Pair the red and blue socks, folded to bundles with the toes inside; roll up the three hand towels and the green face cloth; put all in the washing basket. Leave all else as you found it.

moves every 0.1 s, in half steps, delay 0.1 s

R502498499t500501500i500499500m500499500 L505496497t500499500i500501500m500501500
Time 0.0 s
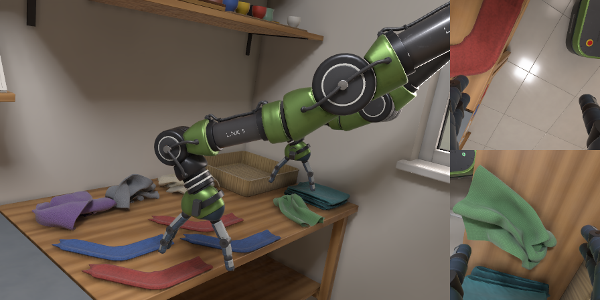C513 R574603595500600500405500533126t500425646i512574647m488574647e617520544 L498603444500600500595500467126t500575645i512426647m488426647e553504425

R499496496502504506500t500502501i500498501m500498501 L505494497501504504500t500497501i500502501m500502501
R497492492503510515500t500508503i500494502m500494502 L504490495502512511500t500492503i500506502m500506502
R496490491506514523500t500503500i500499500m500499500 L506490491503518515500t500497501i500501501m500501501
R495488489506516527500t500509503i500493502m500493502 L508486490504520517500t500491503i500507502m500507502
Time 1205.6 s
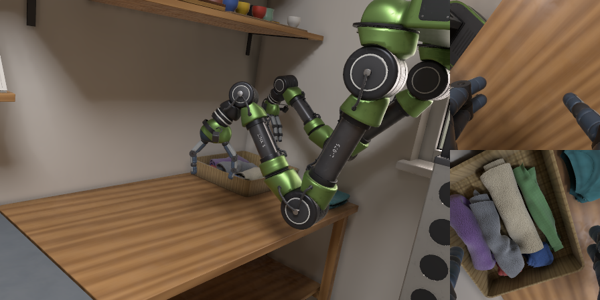C513 R555577672500600501550501413126t500417641i512582642m488582642e616569608 L502583532505600495400505508092t500555646i512446647m488446647e565589499

R553498434498506499500 Lt500504500i500495500m500495500
R552500429498506499500t500494495i500507495m500506495
R551504423498506499500t500497497i500504497m500504497 Lt500504500
R550508418497506498500t500494496i500506496m500506496 Lt500506500i500495500m500495500
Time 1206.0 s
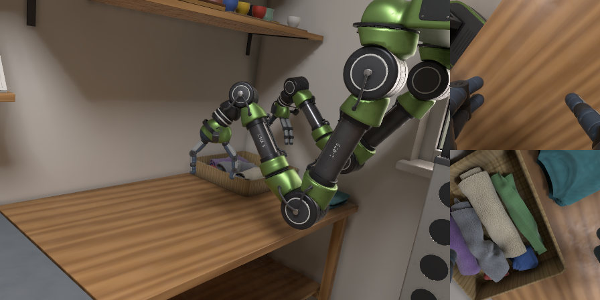C513 R565577660500600500547501412126t500411636i512588638m488587638e621576601 L502583532505600495400505508099t500558646i512442647m488442647e565589499

R549510415497506498500t500495497i500505497m500505497 Li500495500m500495500
R549510415498506496500t500494496i500506496m500507496 Lt500507500i500493500m500493500
R549510415498506496500t500497498i500503498m500503498
R549510415498506496500t500494496i500506496m500506496 Lt500507500i500493500m500493500
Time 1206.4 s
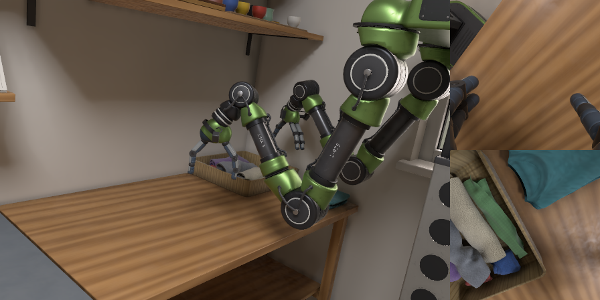C513 R573579646501600499543499410126t500405633i512594634m488594634e628582593 L502583532505600495400505508112t500565646i512436647m488436647e565589499

R547512414497506498500t500494496i500506496m500506496
R547512414497506498500t500494495i500507495m500507495 Lt500507500i500493500m500493500
R546510420t500496497
R534506443
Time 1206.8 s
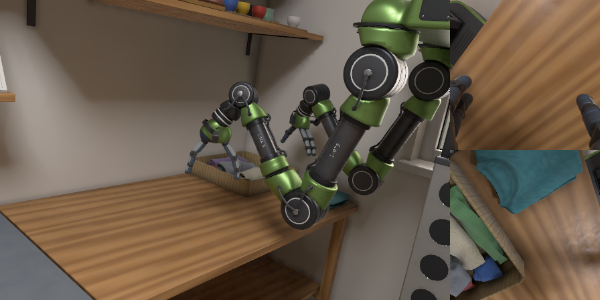C513 R581581631502600498540498408126t500399628i512599631m488600630e635587584 L502583532505600495400505508126t500573646i512428647m488428647e565589499

R518502471498502499500 Lt500501500i500499500m500499500
hold
hold
hold
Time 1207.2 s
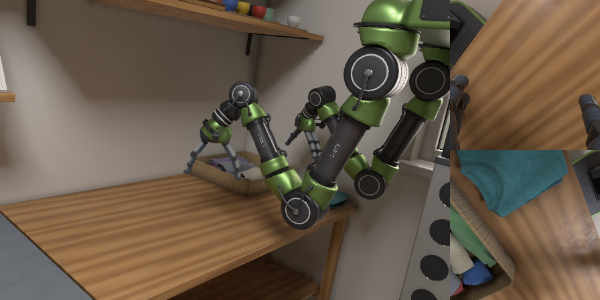C513 R584581626502600498539497408126t500397627i512600630m488600630e639589579 L502583532505600495400505508126t500575646i512426647m488426647e565589499

hold
R482502472500494500500
R463502446500490500500
R450504426500486500500
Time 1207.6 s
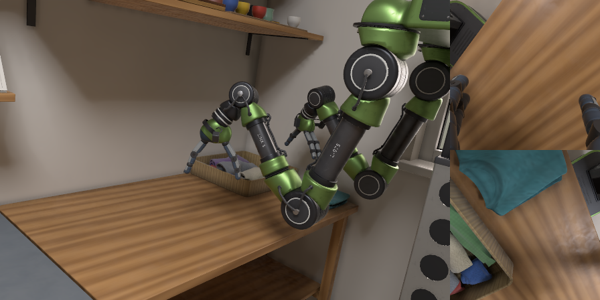C513 R582582624502600497541497409126t500397627i512600630m488600630e638589579 L502583532505600495400505508126t500575646i512426647m488426647e565589499

R446504421500484500500
R444504420500484500500
R445504422500484500500
R445504422499484502500
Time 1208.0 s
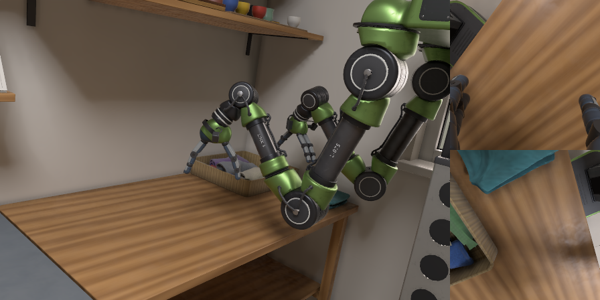C513 R574582612503600498548497412126t500397627i512600630m488600630e636589575 L502583531505600495400505508126t500575646i512426647m488426647e565589499

R445504422499484502500
R443504421497484501500
R446504421497482501500
R446504421499484502500
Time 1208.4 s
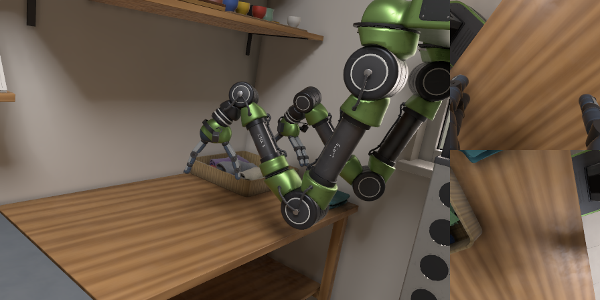C513 R562583597503600498557497418126t500397627i512600630m488600630e632588572 L502583531505600495400505508126t500575646i512426647m488426647e565589499

R450504426499484502500
R465502447
hold
hold
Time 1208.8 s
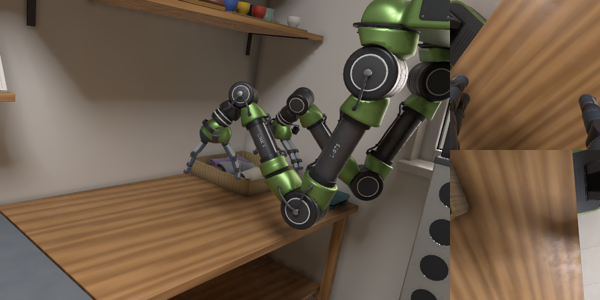C513 R554584585503600498564496423126t500397627i512600630m488600630e627586568 L502583531505600495400505508126t500575646i512426647m488426647e565589499

hold
hold
hold
hold
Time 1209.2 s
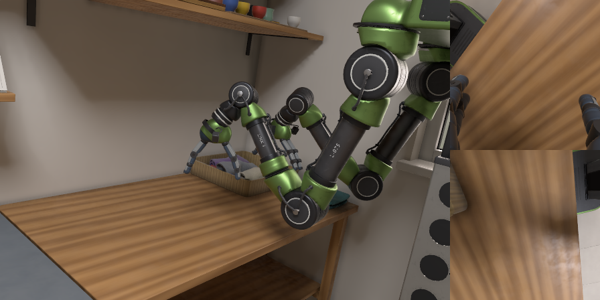C513 R554584585503600498564496423126t500397627i512600630m488600630e627586568 L502583531505600495400505508126t500575646i512426647m488426647e565589499

R502500501
hold
hold
hold
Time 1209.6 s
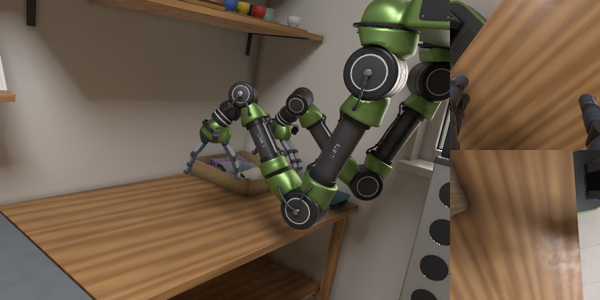C513 R554584585503600498564496423126t500397627i512600630m488600630e627586568 L502583531505600495400505508126t500575646i512426647m488426647e565589499

hold
hold
hold
hold
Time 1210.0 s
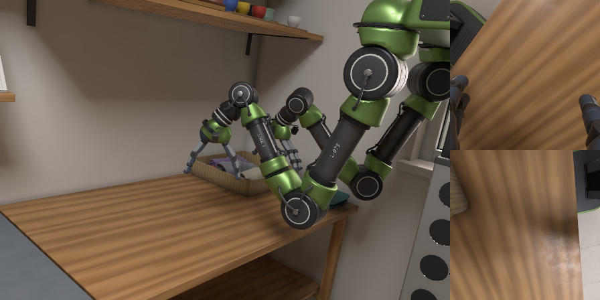C513 R554584585503600498564496423126t500397627i512600630m488600630e627586568 L502583531505600495400505508126t500575646i512426647m488426647e565589499

done
